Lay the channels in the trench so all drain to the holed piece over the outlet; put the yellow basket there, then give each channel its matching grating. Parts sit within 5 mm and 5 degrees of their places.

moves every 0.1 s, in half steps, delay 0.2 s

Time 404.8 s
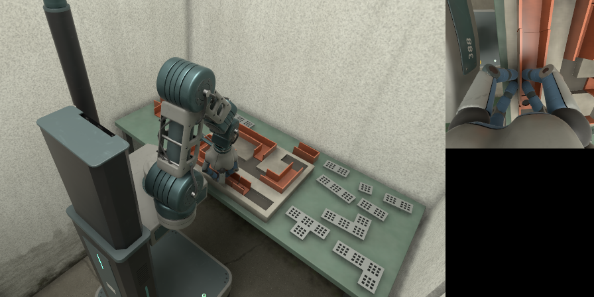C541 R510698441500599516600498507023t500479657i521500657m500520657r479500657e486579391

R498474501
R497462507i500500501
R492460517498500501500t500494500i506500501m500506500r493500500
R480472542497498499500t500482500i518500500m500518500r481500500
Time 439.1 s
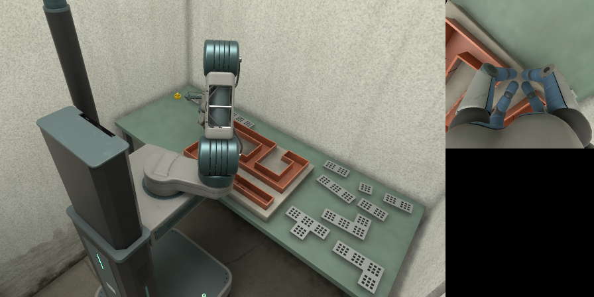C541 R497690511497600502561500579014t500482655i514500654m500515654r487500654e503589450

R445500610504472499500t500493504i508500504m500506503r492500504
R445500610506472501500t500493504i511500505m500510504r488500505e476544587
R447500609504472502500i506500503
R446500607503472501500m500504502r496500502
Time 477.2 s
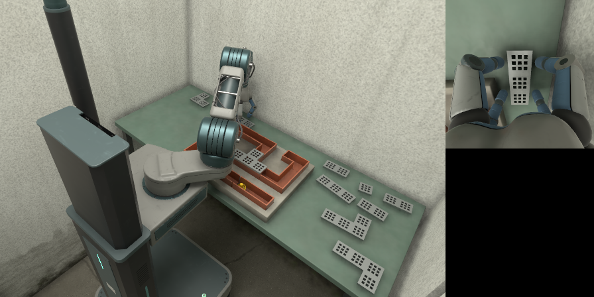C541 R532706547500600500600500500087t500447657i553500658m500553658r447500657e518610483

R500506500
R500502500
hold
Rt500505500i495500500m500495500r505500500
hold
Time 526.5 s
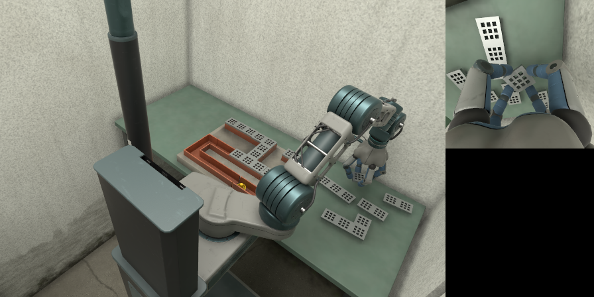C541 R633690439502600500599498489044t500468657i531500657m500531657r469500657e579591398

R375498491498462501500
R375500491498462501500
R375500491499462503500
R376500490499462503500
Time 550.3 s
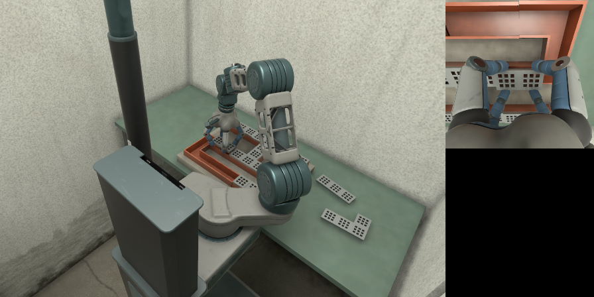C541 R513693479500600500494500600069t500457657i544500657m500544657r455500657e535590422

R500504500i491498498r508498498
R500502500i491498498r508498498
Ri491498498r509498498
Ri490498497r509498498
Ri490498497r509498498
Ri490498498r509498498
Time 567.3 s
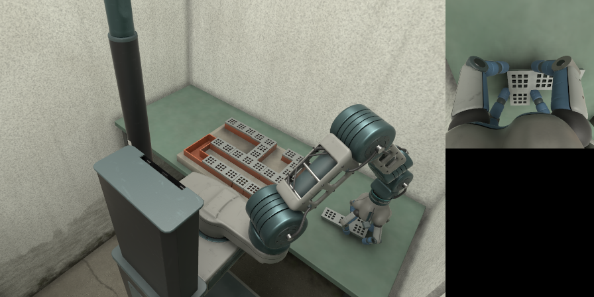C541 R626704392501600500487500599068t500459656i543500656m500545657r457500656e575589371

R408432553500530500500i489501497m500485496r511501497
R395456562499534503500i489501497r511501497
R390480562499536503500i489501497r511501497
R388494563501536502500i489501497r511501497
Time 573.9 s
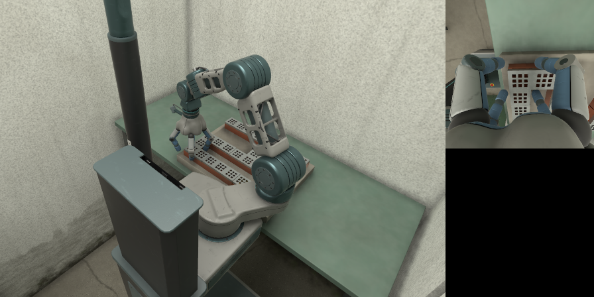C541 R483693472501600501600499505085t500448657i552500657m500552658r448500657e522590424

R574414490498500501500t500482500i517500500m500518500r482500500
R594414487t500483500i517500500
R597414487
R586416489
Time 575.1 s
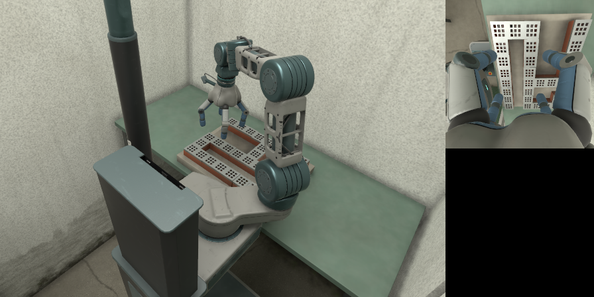C541 R511660469500600500600500505121t500430658i570500658m500569658r431500657e541580405

hold
hold
hold
hold
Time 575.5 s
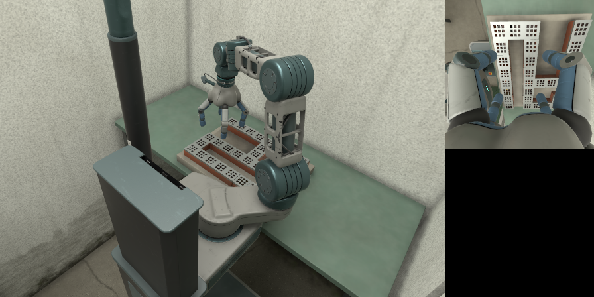C541 R510660469500600500600500505121t500430658i570500658m500569658r431500657e541580405

hold
hold
hold
hold
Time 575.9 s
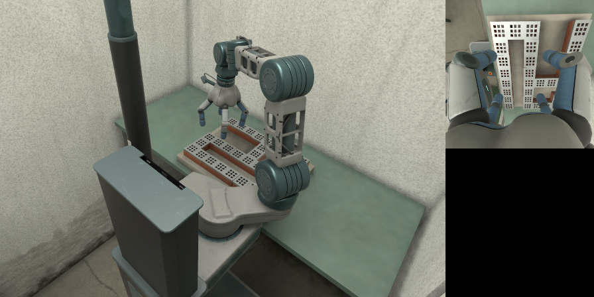C541 R510660469500600500600500505121t500430658i570500658m500569658r431500657e541580405

done
